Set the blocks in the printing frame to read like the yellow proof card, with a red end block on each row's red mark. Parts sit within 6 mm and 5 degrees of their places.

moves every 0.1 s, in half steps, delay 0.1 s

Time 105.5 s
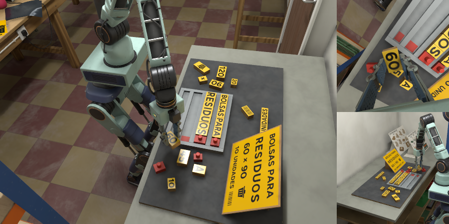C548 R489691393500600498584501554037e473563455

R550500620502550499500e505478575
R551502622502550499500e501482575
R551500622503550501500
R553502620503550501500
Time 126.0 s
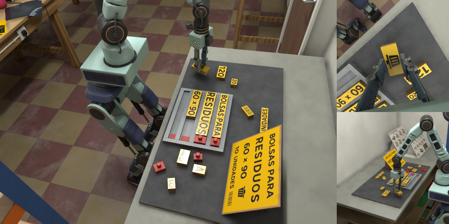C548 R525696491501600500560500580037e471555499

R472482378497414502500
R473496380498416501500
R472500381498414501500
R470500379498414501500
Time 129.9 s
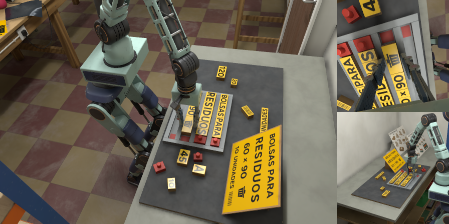C548 R504700413500600500405500531044e469561456

R451468422500546500500
R437484400500558500500
R430494390500566500500
R430498390500566500500
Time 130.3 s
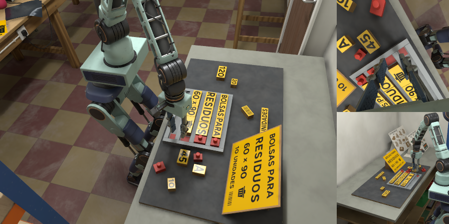C548 R492694395500600499423501564036e465561453

R433500395500562500500
R437500400498558501500
R455500429498544501500
R473500461498526501500
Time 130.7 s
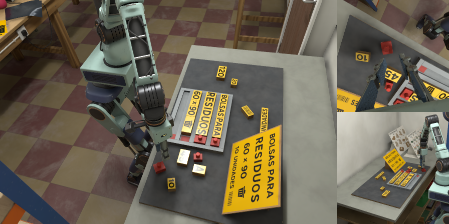C548 R477694373500600499459500591036e464567442

R490500485
hold
hold
R500500500500500500500
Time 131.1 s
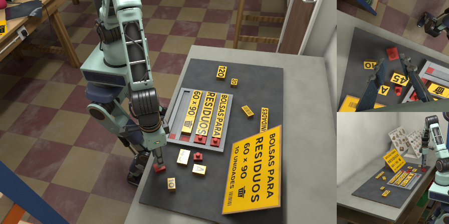C548 R475694370500600499466501594036e464569439

hold
hold
R500510500
R498524501
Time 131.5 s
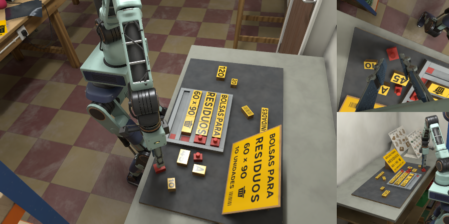C548 R475694370500600499466501594036e464569439

R498534501
R500534500
R500526500e511512491
R500516500499500498472
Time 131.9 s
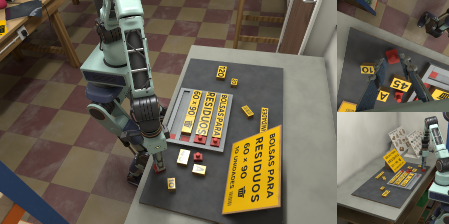C548 R475701370500600499466500594036e465572436

hold
hold
R500500500
hold
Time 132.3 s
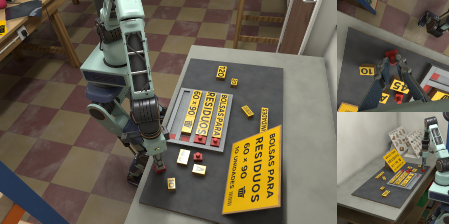C548 R475702370501600499466501594015e465572435

hold
hold
R503492505500504500500
R510478512500508500500
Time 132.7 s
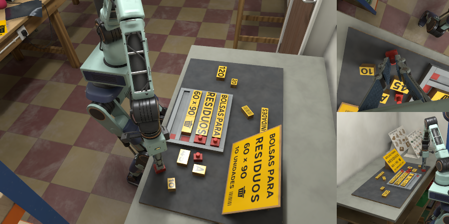C548 R475702370500600499466501594014e465572435

R529462534500522500500
R548452557501536502500
R567452579501548502500
R575462588501554502500
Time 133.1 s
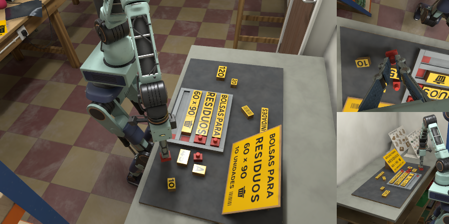C548 R483694379500600499486501599014e467567444

R574488586503554501500
R562516575502548499500
R543530549502534499500
R523526525502518499500
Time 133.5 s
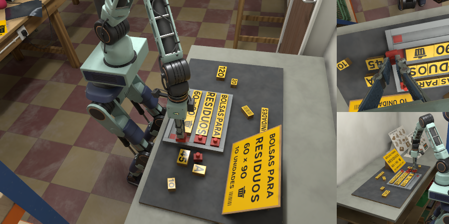C548 R498693396500600498523502597014e474563457

R509516511502508499500
hold
R501500502
hold
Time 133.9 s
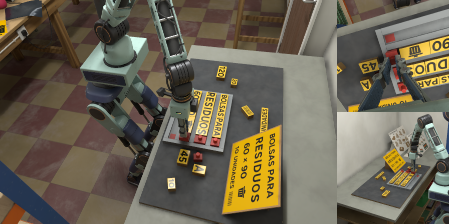C548 R500696399500600499529501596014e476564458

hold
R501500502
R502502506499500498500
R501504509
R500504507
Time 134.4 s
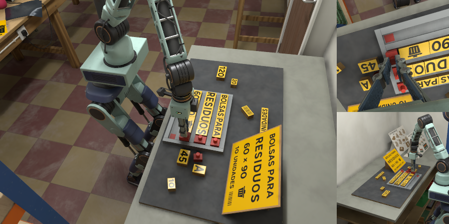C548 R500696399501600499529501596014e476564458

R501508502
R500510500
R499510498
R500510500
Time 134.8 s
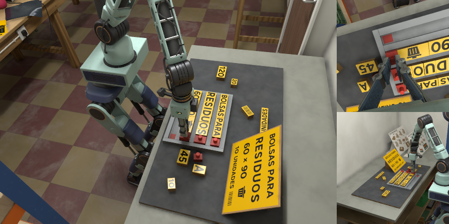C548 R500698400501600499528501596014e477564458

R500510500
R500508500
hold
hold
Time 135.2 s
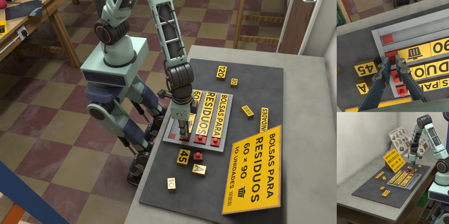C548 R500700400501600499528501596014e477565457

R500500500499500498510
hold
hold
hold
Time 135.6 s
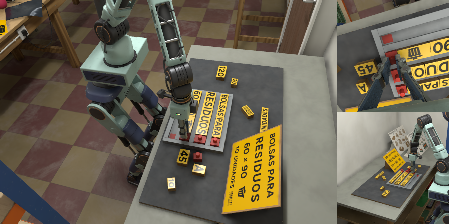C548 R500700400502600498529501596021e477565457

hold
R500494500
R499484498
R497478495500504500500e500494512
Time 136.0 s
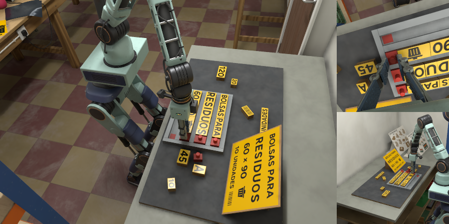C548 R500699400502600498529501596024e477564457

R495474489501510502517e501496509
R492480465503528501500e505506492
R481492434502550499500
R475500405502568499500
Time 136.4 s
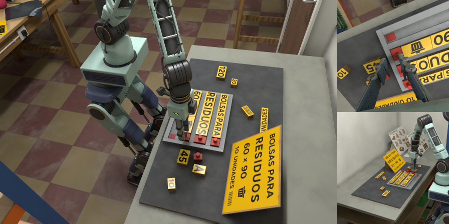C548 R498694394501600499543500590037e477564458

R472500392501580502500
R469498387501586502500
R468500386500586500500
R469504392500580500500
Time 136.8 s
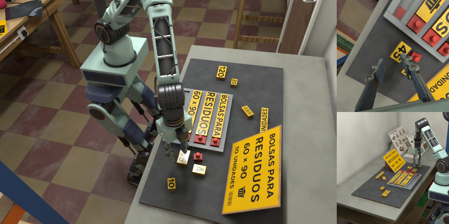C548 R491694371500600500587500549041e482574446

R475508405500572500500
R481512434497550499500
R489512464497528499500
R496506486
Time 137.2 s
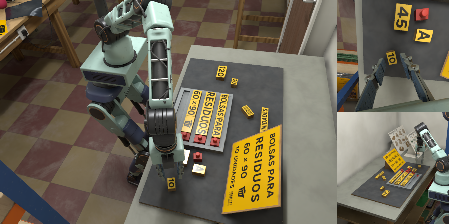C548 R486696353500600500600500506041e484587434

R500502496
hold
hold
R500514500
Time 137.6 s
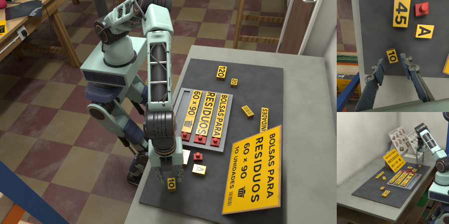C548 R486697352500600499600500503041e484588432

R498530501
R498538501e511520495
R498536501e511520495
R500526500498500501500e507512496
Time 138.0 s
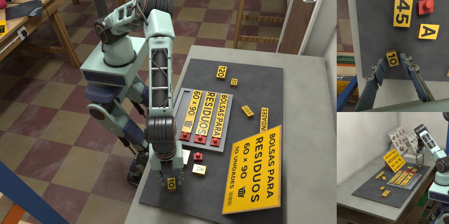C548 R485703352500600499600500504041e485590431

R500516500498502501475
R500506500500500500500
hold
R499498498500500500500
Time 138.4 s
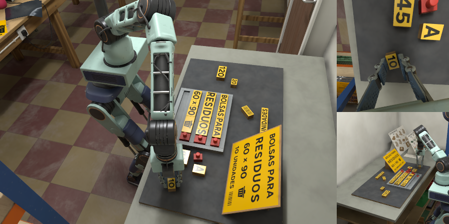C548 R485706352500600499600500503026e486592430

hold
R500500500
R499498503
R502488511
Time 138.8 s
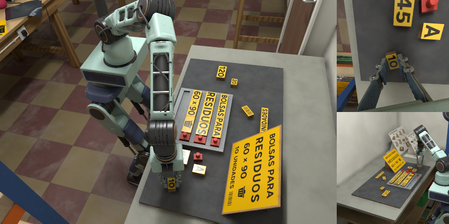C548 R485706352500600499600500503025e486592430

R503472524500502500500
R508456554500506500500
R513448587500508500500
R518450610501510502500
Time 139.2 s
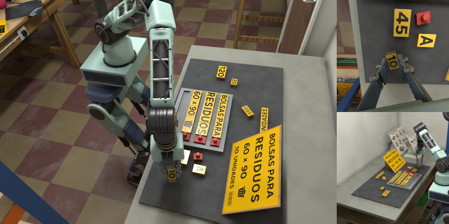C548 R487699361500600498600500500025e486586436

R519460619503510501500
R517478620503510501500e499446591
R518492621503510501500
R521498622503510501500
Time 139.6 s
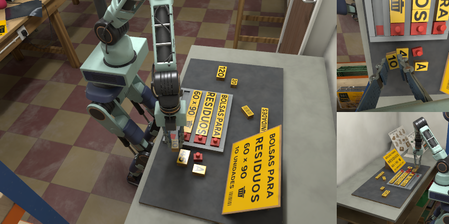C548 R491691387501600498600499493025e485570457

R521500622503510501500
R518502621501512502500
R518502621501512502500
R519500619503510501500
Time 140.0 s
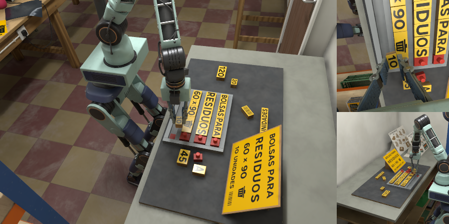C548 R497691417500600498599499483025e480560479

R520500620503510501500e470478569
R519502619503510501500e472482568
R519508619501510502500e471486559
R518520610501510502500e482494547
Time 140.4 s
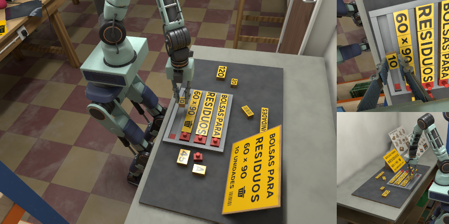C548 R501692439500600498597499477025e474556491

R515532597503508501500e499504539
R511532566502506499500
R507526533
R503514512
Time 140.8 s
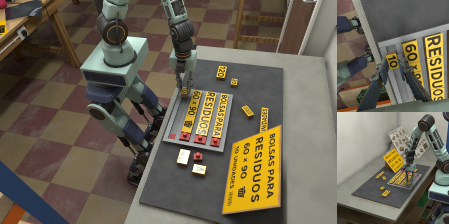C548 R504698457500600498596500471025e473556500

hold
hold
hold
R502502503503500501500
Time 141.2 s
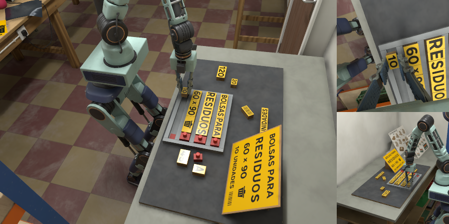C548 R504699458500600499596499471025e474557500

R504502507
R504504507
R503506505
R501508502
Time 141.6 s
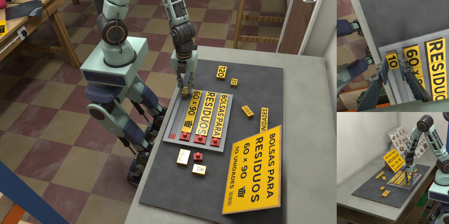C548 R505700459500600500596500471025e475557500

R500510500
R500510500
R500512500
R501510502
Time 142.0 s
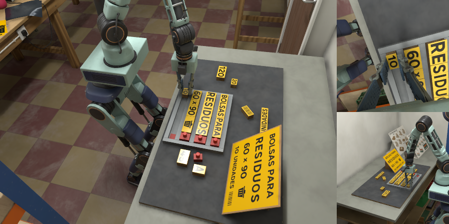C548 R505703459500600500596500471025e478558499

hold
R500502500
hold
R500502500
hold
R500500500
hold
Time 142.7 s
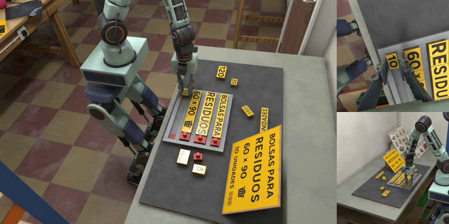C548 R505703460500600500596500471025e478559499

hold
hold
R500500500500500500510
R500500500500500500507
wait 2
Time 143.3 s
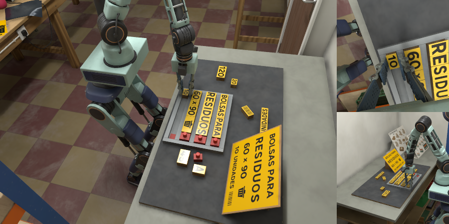C548 R505703460500600500596500471032e478559499

hold
R500490500
R500480500
R507468496
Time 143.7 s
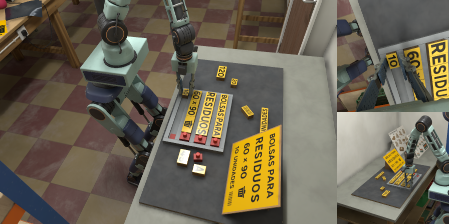C548 R505702460500600500596500471032e477558499

R519462488500502500510
R548470472
R580484454500500500500
R600496441
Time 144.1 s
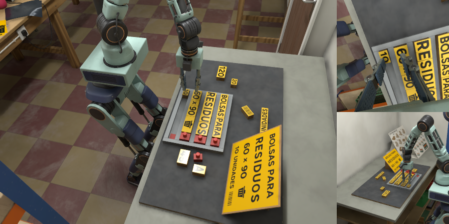C548 R513695455500600500596500471042e475557500

R608500436
R614498433
R614500433
R612500434e572566471
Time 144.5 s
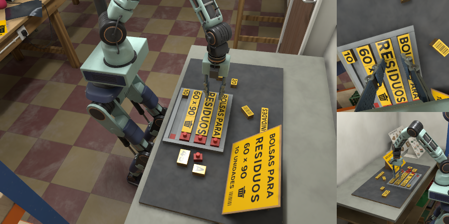C548 R539694439499600500596501471042e496571495

R614500433
R616500433
R615500431
R609500433498500497500
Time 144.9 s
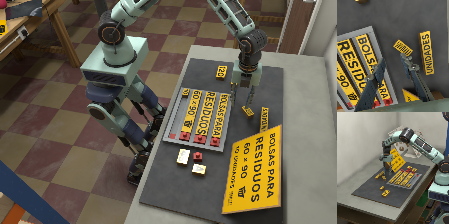C548 R564694424499600500596501471042e510589484

R598506442
R572510457
R541512474
R520506490
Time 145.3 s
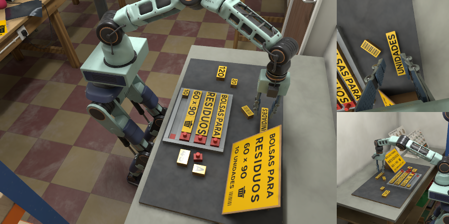C548 R579696414499600500596501471042e516602473

hold
hold
hold
R500514500
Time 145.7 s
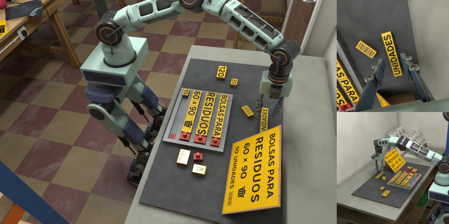C548 R580697414500600499596500471042e517604471

R500530500
R500540500497500499500
R500536500
R501526502
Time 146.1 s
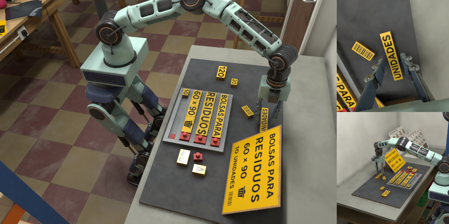C548 R580703414501600498596499471042e517606472

R502514499500500500474
R502506499
R500502500
hold
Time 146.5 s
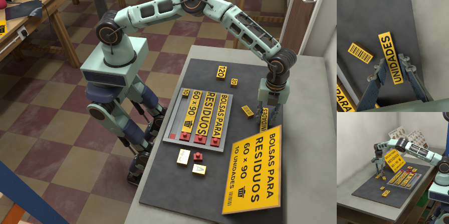C548 R580706414500600498596499471026e518608471

hold
hold
R500496500
R498486501500498500500
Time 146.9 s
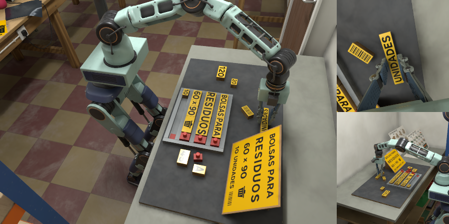C548 R580706414500600498596499471025e518608472

R494470502500494500500
R478452507500478500500
R460444511501456502500e477438524
R437446516501432502500e466422529
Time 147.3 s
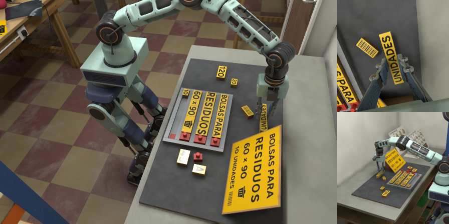C548 R577698415501600498599499483025e516603473

R420460520501414502500
R413480524499406503500
R412492523499404503500
R414500521499404503500
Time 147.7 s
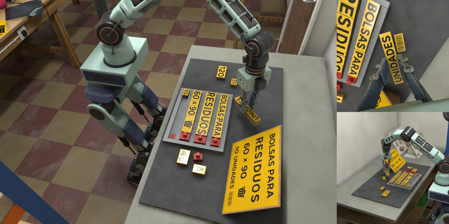C548 R560691420501600498589500546025e506584478

R413500520501404502500
R411500521501404502500
R410498522499402503500
R412498523499404503500
